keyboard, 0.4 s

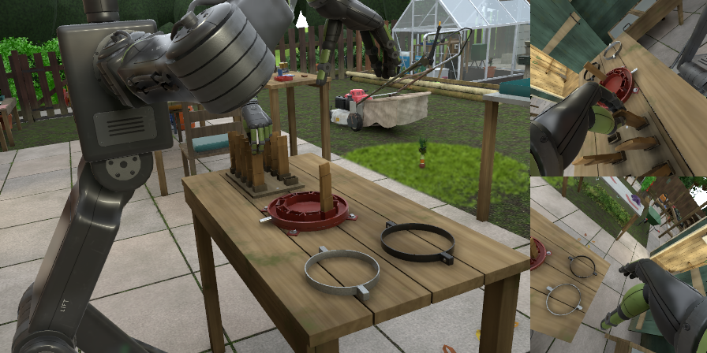R 140 100 787, 0 100 0, 92 0 39, 96, tips 15 -12 123, 21 106 124, 4 106 125, -13 107 122, -28 104 102. L -59 380 1369, 1 100 -4, -38 5 92, 3, tips 15 -38 124, 24 -56 125, 6 -57 125, -10 -40 63, -21 -39 57. Base. Camera 1286, -2 32 95, 100 8 0

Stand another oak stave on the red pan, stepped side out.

L> d2 r30 s3 e1 j1 x3 ring 0 0 -4 little 0 -1 -3
